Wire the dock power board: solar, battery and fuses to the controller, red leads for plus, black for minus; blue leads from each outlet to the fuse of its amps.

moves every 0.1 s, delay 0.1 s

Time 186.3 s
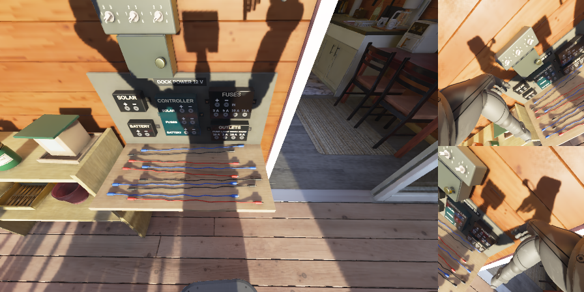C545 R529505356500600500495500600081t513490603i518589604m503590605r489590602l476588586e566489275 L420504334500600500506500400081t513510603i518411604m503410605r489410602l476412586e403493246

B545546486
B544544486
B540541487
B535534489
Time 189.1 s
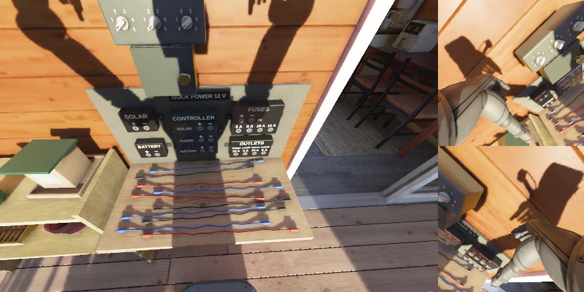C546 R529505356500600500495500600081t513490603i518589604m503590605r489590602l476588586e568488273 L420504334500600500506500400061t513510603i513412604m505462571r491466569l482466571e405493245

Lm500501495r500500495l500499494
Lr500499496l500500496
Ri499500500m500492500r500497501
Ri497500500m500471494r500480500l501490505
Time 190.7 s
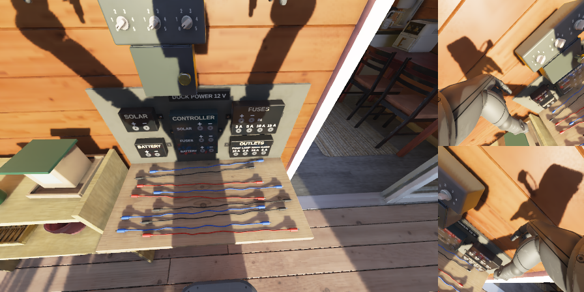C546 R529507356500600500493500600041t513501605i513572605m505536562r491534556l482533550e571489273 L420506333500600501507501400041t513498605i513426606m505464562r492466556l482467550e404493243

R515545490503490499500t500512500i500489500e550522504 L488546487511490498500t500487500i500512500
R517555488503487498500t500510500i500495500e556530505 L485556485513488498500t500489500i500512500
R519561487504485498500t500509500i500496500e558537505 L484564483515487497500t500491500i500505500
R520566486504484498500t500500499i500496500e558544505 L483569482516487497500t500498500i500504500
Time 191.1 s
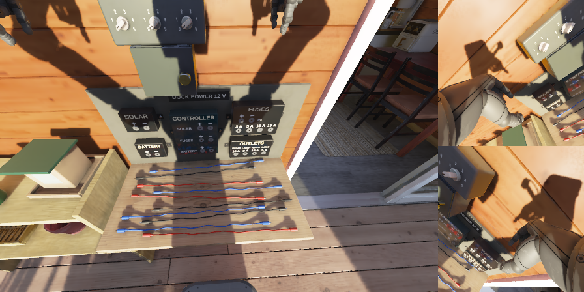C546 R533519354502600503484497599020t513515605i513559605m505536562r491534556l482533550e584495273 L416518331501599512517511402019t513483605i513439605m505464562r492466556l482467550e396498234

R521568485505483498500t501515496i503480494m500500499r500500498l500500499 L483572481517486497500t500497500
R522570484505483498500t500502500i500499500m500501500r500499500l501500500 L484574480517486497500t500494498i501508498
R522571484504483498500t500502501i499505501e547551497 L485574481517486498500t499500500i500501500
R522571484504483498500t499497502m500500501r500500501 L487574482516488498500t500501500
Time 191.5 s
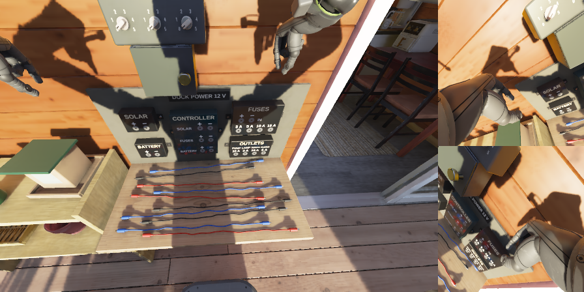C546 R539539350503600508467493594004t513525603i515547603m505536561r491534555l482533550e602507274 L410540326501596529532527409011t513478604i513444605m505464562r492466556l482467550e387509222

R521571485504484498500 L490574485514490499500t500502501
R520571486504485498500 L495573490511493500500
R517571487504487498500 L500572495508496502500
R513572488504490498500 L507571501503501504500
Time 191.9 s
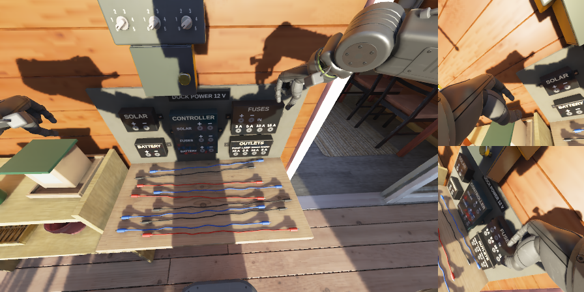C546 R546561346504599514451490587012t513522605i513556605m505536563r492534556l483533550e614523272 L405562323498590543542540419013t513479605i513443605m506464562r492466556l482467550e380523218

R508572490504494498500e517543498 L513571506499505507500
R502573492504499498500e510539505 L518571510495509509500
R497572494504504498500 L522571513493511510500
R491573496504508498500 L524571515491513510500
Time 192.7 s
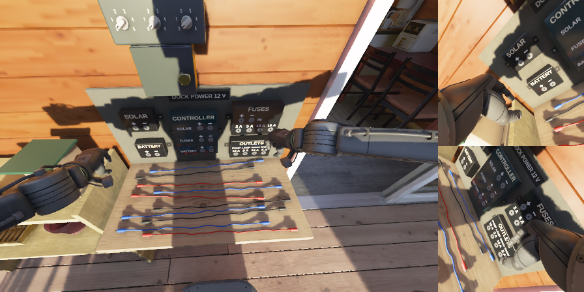C546 R546605343509597521452486587012t513522605i513556605m505536563r492534556l483533550e617544279 L415606329490593537521538410012t513478605i513443605m506464562r492466556l482467550e372565236

R482572501505515499500 L527570517490515511500
R483570501505514499500 L526568517490514510500
R484568503504513499500e464544532 L524566517491513510500
R487563504503511499500e465541526 L520562517492511508500
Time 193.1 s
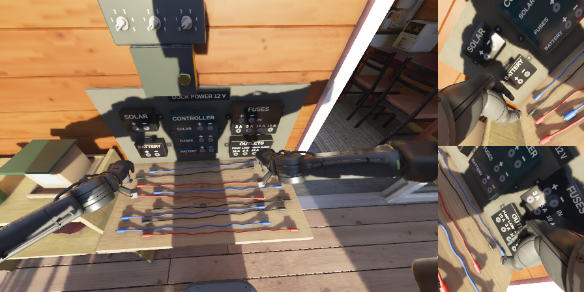C546 R541630344515596523468483593012t513522605i513556605m505536563r492534556l483533550e606559293 L424630334484595527501528404012t513478605i513443605m506464562r492466556l482467550e381589244

R489558506503508499500e468538520 L516557516494509507500
R492550508502506499500e473533514 L511551515496506504500
R495542508e478529509 L507542513497504503500
R497533508501502500500e483522506 L504533510
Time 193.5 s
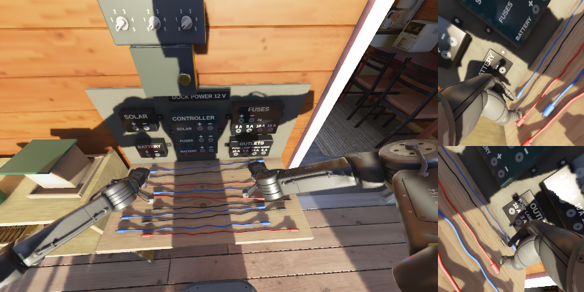C546 R537648346518595524476481595012t513522605i513556605m505536563r492534556l483533550e597570298 L428648339480595523490521403012t513478605i513443605m506464562r492466556l482467550e388599249

R499524507e488515504 L502524508
R499516505 L501517505
R500510503 L501510503
hold
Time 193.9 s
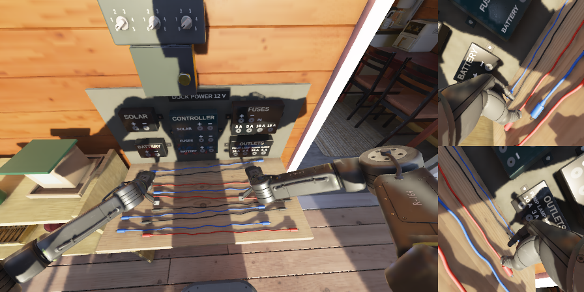C546 R537655348518595524477480595012t513522605i513556605m505536563r492534556l483533550e594573299 L429655342479595522489520403012t513478605i513443605m506464562r492466556l482467550e391602250

hold
hold
hold
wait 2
R501499499
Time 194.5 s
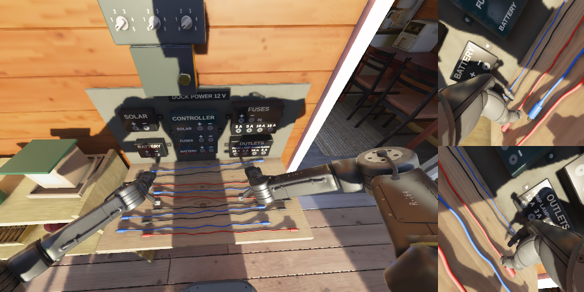C546 R537657349518595524477480595012t513522605i513556605m505536563r492534556l483533550e593574299 L429657342479595522489520403012t513478605i513443605m506464562r492466556l482467550e391602251

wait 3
R500499499e501504498
Re507515490
Re512528481
R500499499e515536474
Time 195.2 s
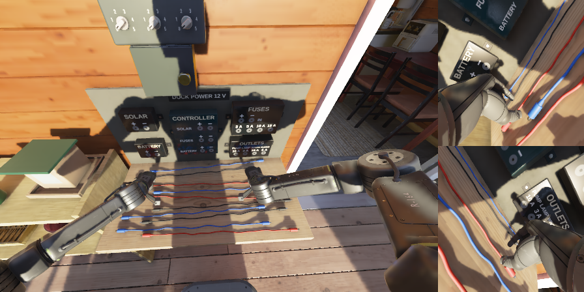C546 R537657348518595524477480595012t513522605i513556605m505536563r492534556l483533550e594575299 L429657342479595522489520403012t513478605i513443605m506464562r492466556l482467550e391602251

Re514542469
Re510543468
Re507543466 L500499499
Re503542466
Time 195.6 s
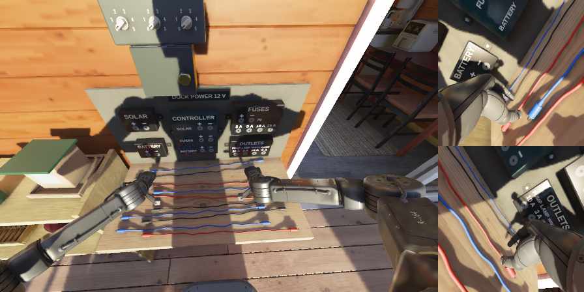C546 R536656348518595524477481595012t513522605i513556605m505536563r492534556l483533550e598587290 L429657342479595522489520403012t513478605i513443605m506464562r492466556l482467550e391602251

Re499542465
Re495541465
Re490542464
Re487539466
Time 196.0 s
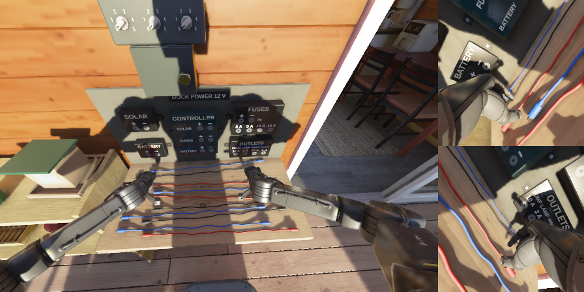C546 R536656348518595524477481595012t513522605i513556605m505536563r492534556l483533550e599599280 L429656342479595522489520403012t513478605i513443605m506464562r492466556l482467550e391602251

hold
hold
hold
hold
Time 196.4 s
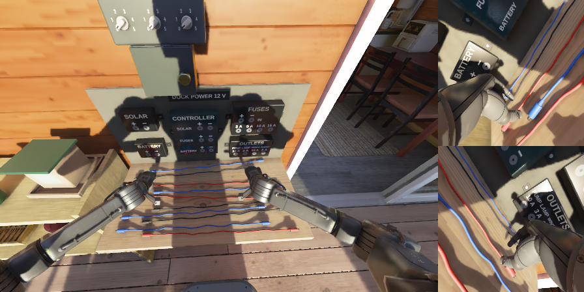C546 R537656349518595524477480595012t513522605i513556605m505536563r492534556l483533550e596609272 L429656342479595522489520403012t513478605i513443605m506464562r492466556l482467550e391602251

hold
hold
Lt513487499i505486500
Lt520469488i505476500
Lt515457474i504482501
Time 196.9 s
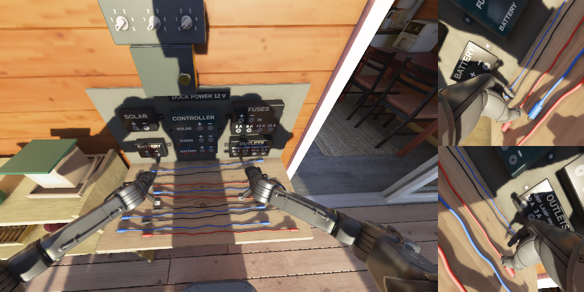C546 R537656349518595524477480595012t513522605i513556605m505536563r492534556l483533550e596609272 L429656342479595522489520403006t525466603i516431606m506464562r492466556l482467550e391602251

Lt506464469i501490500
Lt502480478i500494500
Li500493499
Lt501498496i500492498
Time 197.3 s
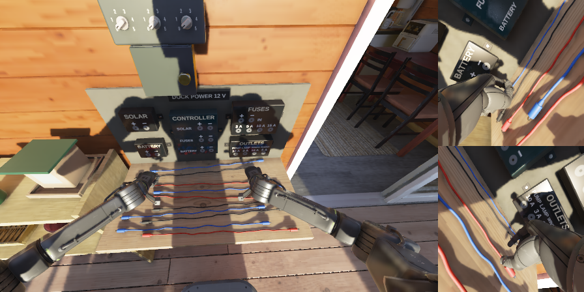C546 R537656349518595524477480595012t513522605i513556605m505536563r492534556l483533550e596609272 L429656342479595522489520403000t532431575i517418606m505464562r492466556l482467550e391602251

Lt502499498
hold
Lt502500499
Lt501500499
hold
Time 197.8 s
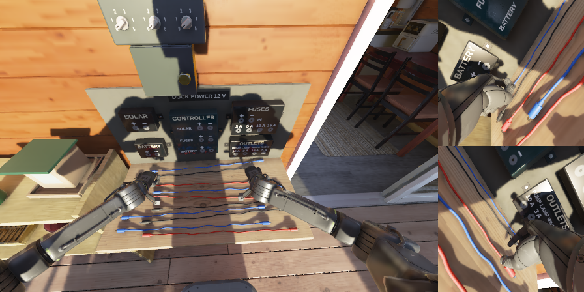C546 R537656349518595524477480595012t513522605i513556605m505536563r492534556l483533550e596609272 L429656342479595522489520403000t535430571i518412604m505464562r492466556l482467550e391602251

hold
Rt513515498i505515500
Rt520532487i505524500
Rt515543472i504518500
Rt506534470i501509500
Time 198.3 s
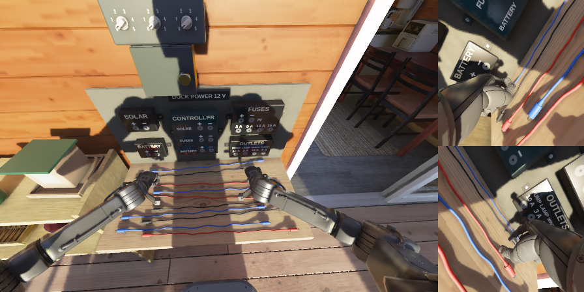C546 R537656349518595524477480595000t528543599i517574606m505536563r492534556l483533550e596609272 L429656342479595522489520403000t535430571i518412604m505464562r492466556l482467550e391602251

Rt502519478i500505500
Rt501507490i500504500
Rt501502497i500505500
Rt502501498i500505499
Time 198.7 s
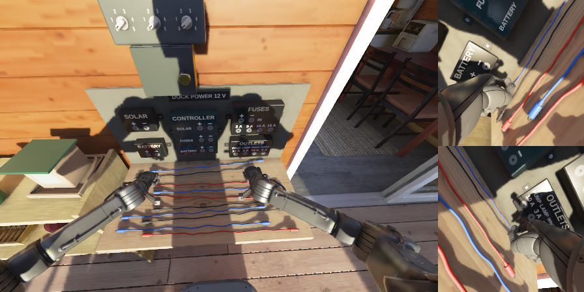C546 R537656349518595524477480595000t532570573i517583606m505536563r492534556l483533550e596609272 L429656342479595522489520403000t535430571i518412604m505464562r492466556l482467550e391602251

Ri500505499
Rt502500499i500503499
hold
Rt501500500
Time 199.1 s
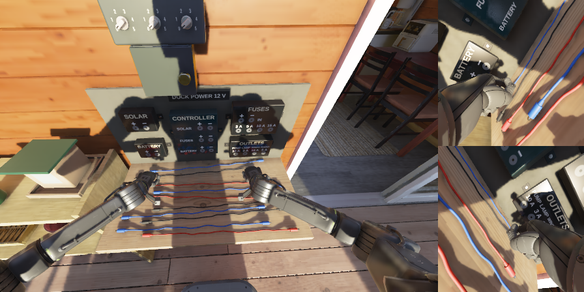C546 R537656349518595524477480595000t535570571i518588605m505536563r492534556l483533550e596609272 L429656342479595522489520403000t535430571i518412604m505464562r492466556l482467550e391602251

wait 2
R501503504501500502500 L500502503502501499500
R501508510503500504500 L499506508503501497500
R501514519505499507500 L499511516505502495500
R500518525507499509500 L498515522507502493500
R500519527508498509500 L498516527508503492500
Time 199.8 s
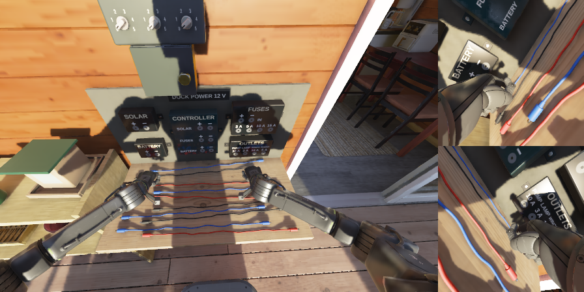C546 R537659352514595527478476595000t535570571i518588605m505536562r492534556l483533550e594610272 L429659346482595525488523403000t535430571i518412604m505464562r492466556l482467550e393604251

R500518526507498509500 L497516528509503492500
R500514518506498507500 L497514524508502493500
R501511511 L498512518506501494500
R500506502501500501500 L499509511504501496500
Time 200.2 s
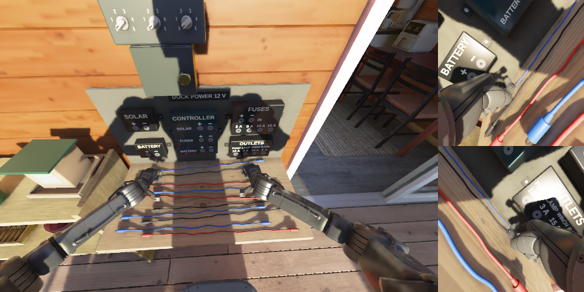C546 R536664359506594533478469593000t535570571i518588605m505536562r492534556l483533550e592612272 L428663353490594532488531406000t535430571i518412604m505464562r492466556l482467550e396607253

R501502495499501499500 L500507504
R500498487497501496500 L500503499501500500500e501499502
R501496480496501493500 L501500494499499502500e498497500
R500495475494502491500 L501497488497499503500
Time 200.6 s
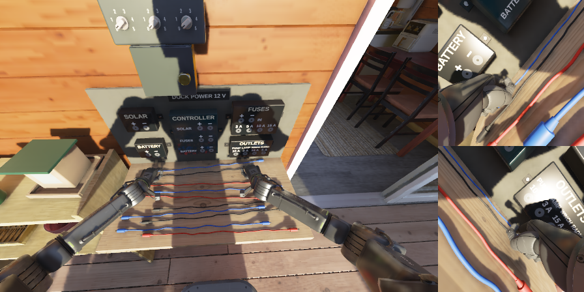C546 R536666359506594533479469593000t535570571i518588605m505536562r492534556l483533550e591612271 L428666356493593535488535407000t535430571i518412604m505464562r492466556l482467550e398608254

R501495474494502491500 L500495484496499505500
R503493477494502492500 L496491485496499504500
R508489482495501494500 L492487489497499503500
R514483490 L486482494
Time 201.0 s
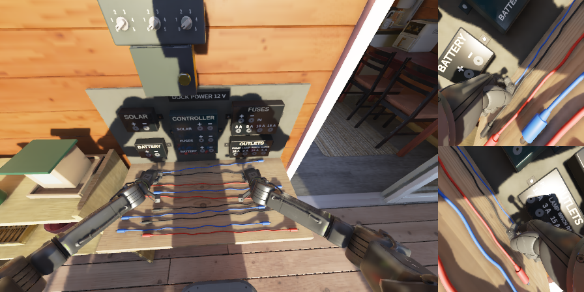C546 R537664351516595527478477595000t535570571i518588605m505536562r492534556l483533550e593612270 L428664352489594532488531406000t535430571i517412604m505464562r492466556l482467550e395606252

R519478496 L483480498
R519478501500500500500 L483480500500500500500
R517481502 L486483501
L491489500501500499500
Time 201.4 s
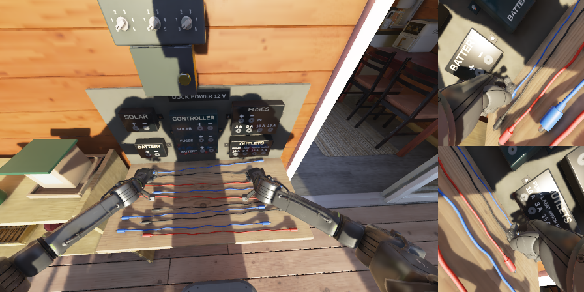C546 R542658350518595525478479595000t535570571i518588605m505536562r492534556l483533550e599608269 L423659351488594531488530405000t535430571i517412604m505464562r492466556l482467550e391601252

R506493501 L495494500
hold
hold
L500499499
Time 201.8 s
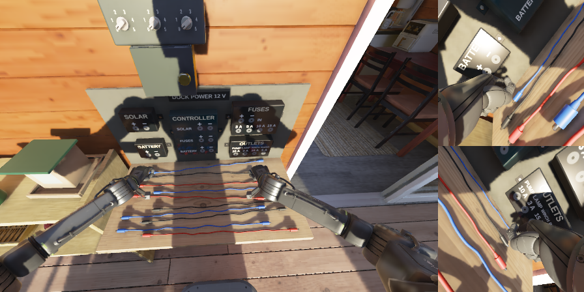C546 R544656350517595525478479595000t535570571i518588605m505536562r492534556l483533550e600607269 L421657352489594532489530405000t535430571i517412604m505464562r492466556l482467550e390600251

hold
Rt501489512i495498500 L500499499500500501500t501510513i495507501
R500499500503501498500t486461531i495492501 L500499499499499502500t486539532i495513501
R499499500505503496500t477454531i496490501 L500499500498498505500t478546531i497515501
R498500502510505493500t479464519i499487500 L498499501496496508500i499512500
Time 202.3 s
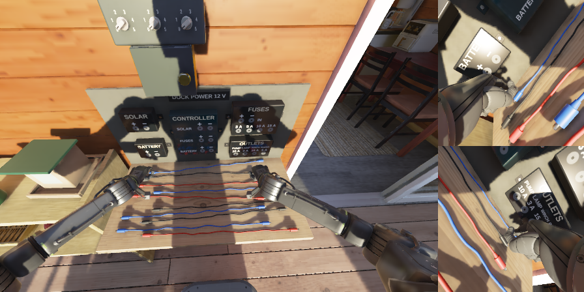C546 R544656351518595526478478595000t534558585i514585605m505536562r492534556l483533550e600607269 L421657351488594531489530405000t534442586i514419605m505464562r492466556l482467550e390600251

R497500504514506491500i500489500 L496498502494494511500i500511500
R496500506518508490500t496492501i500489500 L494498503493493513500t496508501i500511500
R494500508519508490500t499497500i500488500 L493497503493492514500t499507500i500511500
R493500510517510489500t500497500i500489500 L492497503493493515500t500501500i500505500
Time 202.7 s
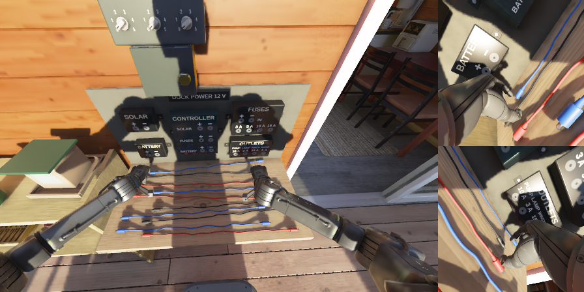C546 R544656353529588538482467592018t513522605i513568606m505536562r492534556l483533550e594612268 L419657352476594525491523403016t513478605i513436606m505464562r492466556l482467550e392601255

R492499512513511488500t500504499i500495499 L491497503493493515500i500506500
R492498513506512487500t502523493i503479494m500500498r500500498l500500498 L491497504493492515500t500488497i501510497r500500499
R492498514497512486500t500501500i500496500m500501500r500500499l499500500e459513515 L490497504493492515500t500498500i500503500r501500500
R493498513490511487500t501512496i502485496m500500499r500500499l500500499e458511514 L491497504493492515500t499501500r500500501
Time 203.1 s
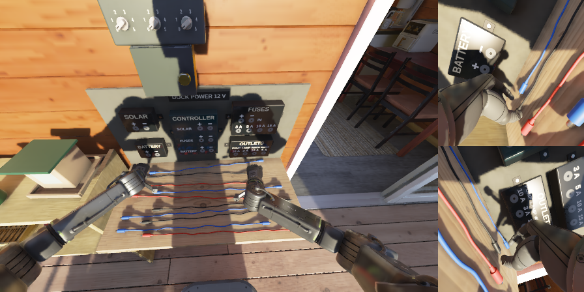C546 R542656356542579544486457589006t513528603i514556604m505536562r492534555l482533550e586616269 L416656353462591517495516401010t513477604i513444605m506464562r492466555l482467550e394602259

R494498512484510488500t499488503i498507502m500500501r500500501l500500501e457509514 L491498503493492515500i499497501r500500501
R495498511481508489500t499491502e458506513 L491498504493492515500
R496498510480507490500e456506511 L492498503493492515500t500501500
R496498508479506490500e448509505 L494498503493492515500
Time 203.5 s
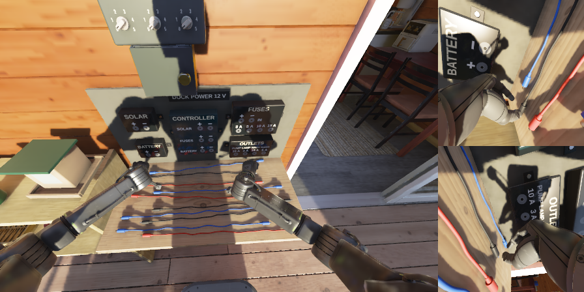C546 R541655360556577529492470595006t513526604i513553604m505536562r492534555l482533550e574619273 L413656354447585506502508400011t512478604i513444605m506464562r492466556l482467550e399603264

R496499507480506490500e440509500 L495498502493492514500
R497500504483505490500e442507498 L497498502494493513500
R498501501486504492500e451503498 L498499501495495510500
R499501499491503494500 L499499501497497507500
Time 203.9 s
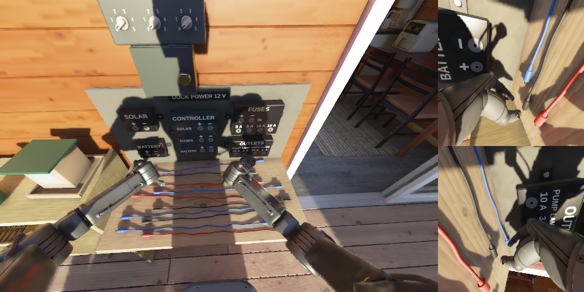C546 R540655362565575509496491600012t513522604i513556605m505537562r492534556l482533550e558622274 L410655354435576496509502400012t512478604i513444605m506464562r492466556l482467550e404604269

L500499500
hold
hold
R501499500
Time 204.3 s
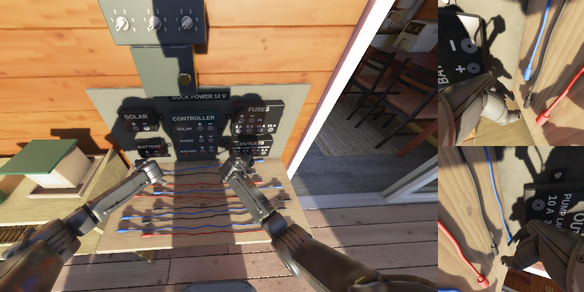C546 R540655362569572501499500600012t513522604i513556605m505537562r492534556l482533550e551622274 L410655355431572492512500401012t512478604i513444605m506464562r492466556l482467550e406604271

hold
R501500500 L501500499
R501506500 L501506499
R502512500500501500500 L501512500500501500500
R502516499 L501516500
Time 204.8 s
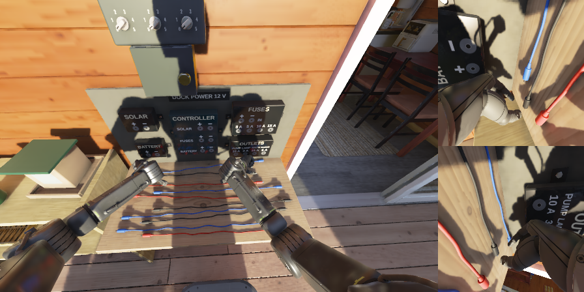C546 R540656362569572501499500600012t513522604i513556605m505537562r492534556l482533550e550622274 L410656355431572492512500401012t512478604i513444605m506464562r492466556l482467550e406605271

R502517499500502500500 L501517500
R501515499 L501515499
R500513499 L501512499
L501508499
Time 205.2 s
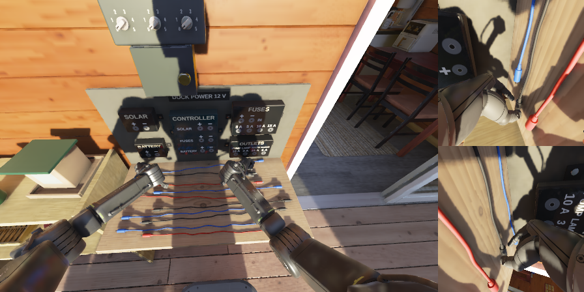C546 R540661362570572500500500600012t513522604i513556605m505537562r492534556l482533550e550622274 L410661355431572492511500401012t512478604i513443605m506464562r492466556l482467550e408606271

hold
hold
R501500499
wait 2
R502500500t500505500i500496500 L500499499t500495500i500505500
L500500499
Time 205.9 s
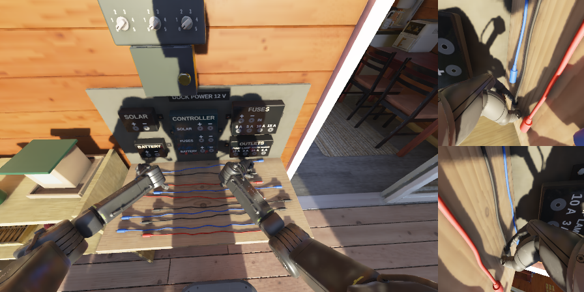C546 R540663362570572500500500600012t512522604i513556605m505537562r492534556l482533550e549622274 L410663355431572492511500401011t512478604i513444605m506464562r492466556l482467550e409607271

R502500500t500505500 Lt500495500i500505500
Rt501505500i501496500 Lt500495500i500505500
Rt501505500i501496500 L500500499i501506500
Rt501505500i501496500 Lt500495500i501507500
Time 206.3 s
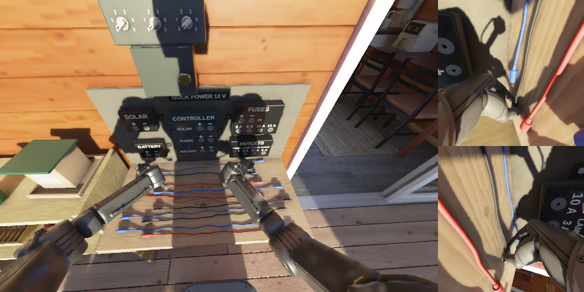C546 R540663362569572500500500600005t512527605i513553605m505536562r492534556l482533550e549622275 L410663355431572493511500401004t512472605i513448606m506464562r492466556l482467550e409607271

Rt500501500i500499500 Lt501496499i501507498r500500499
Rt501508497i501491497m500500499r500500499l500500499 Lt502488495i503514494m500500498r500500498l501499499
R501501499t502515494i503484494m500500497r500500497l501500498 Lt503481491i504521490m500500497r500500497l501500498
Rt503520491i504479491 Lt502480491i504521490l501500498
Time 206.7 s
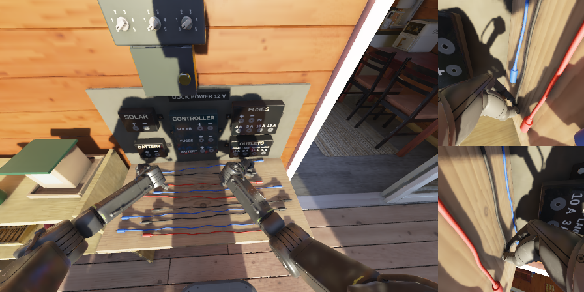C546 R540663362570572500500499600002t512530605i513552606m505536562r492534555l482533550e549622275 L410663355431572493511500401002t513471605i513450606m506464562r492466555l482467549e409607271

Rt502519492m500500497l501500498 Li504521490m500500497r500500498l500500498
Rm500500497r500500498l501500498 Lr500500498l500500498
Rr500500498 Li504521491m500500497r500500498
R500500498500499500500m500500497r500500498l500500498 Lr500500498l501499498
